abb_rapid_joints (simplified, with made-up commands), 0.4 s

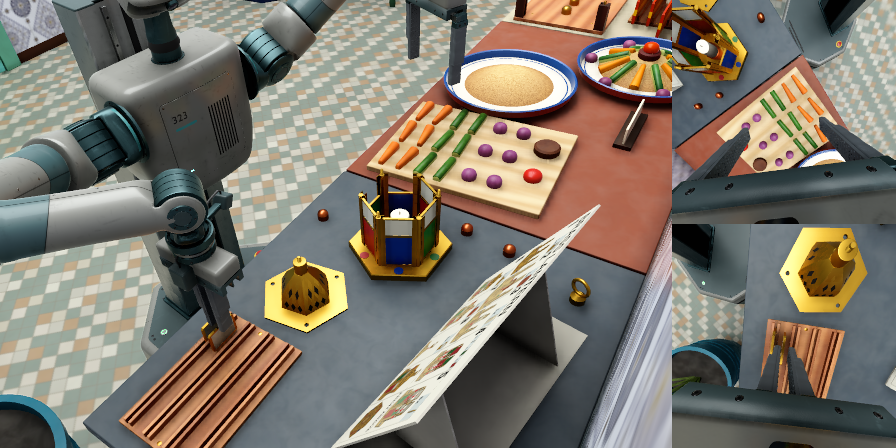R joints 127 54 -117 121 -70 83 -37, 493 -294 58, -1 0 -100, 99 13 -1, 14. L joints 151 51 -124 105 -52 98 -65, 482 339 242, 0 0 -100, -94 34 0, 128. Torso joints 487. Base. Camera 1076 -572 794, -53 52 -67, 75 66 -8
T_ROB_R: MoveAbsJ [126.9,54.3,-116.9,120.6,-69.8,83.4,-37.1], v10, fine, tool0;
T_ROB_R: g_MoveTo 13.8;
T_ROB_L: MoveAbsJ [150.9,51.0,-124.5,105.3,-52.5,97.6,-64.5], v10, fine, tool0;
T_ROB_L: g_MoveTo 128.0;
Set_torso [486.7];
Set_base [0.0,0.0,0.0];

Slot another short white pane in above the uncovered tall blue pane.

T_ROB_R: MoveAbsJ [124.6,54.7,-117.5,121.7,-72.6,81.5,-36.3], v60, fine, tool0;
Set_base [-0.1,0.1,0.0];
